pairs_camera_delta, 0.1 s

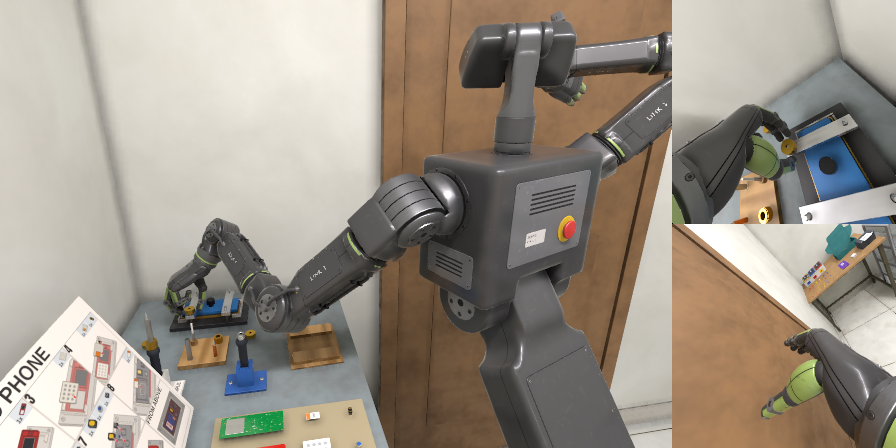R 548 -359 1012, 8 -18 98, 98 20 -4, 96, tips 15 -12 123, 21 106 124, 4 106 125, -13 107 122, -28 104 102. L -377 215 1021, 2 95 32, 97 -10 23, 31, tips 15 -24 124, 24 -70 125, 7 -70 125, -10 -39 64, -22 -39 58. Base. Camera 578, -2 -95 -32

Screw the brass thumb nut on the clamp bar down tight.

R: position x=+0 y=+0 z=+0 rotation rx=+0.0 ry=+0.0 rz=-0.1 | L: position x=+1 y=+0 z=+2 rotation rx=-1.1 ry=-23.2 rz=-7.9 grip=-10 thumb thumb_x=+0 thumb_y=-8 thumb_z=-1 index index_x=+0 index_y=+5 index_z=+0 middle middle_x=+0 middle_y=+6 middle_z=-1 ring ring_x=+0 ring_y=+0 ring_z=+1 little little_x=+0 little_y=+0 little_z=+0 | base forward=+0 left=+0 turn_left=+0.0
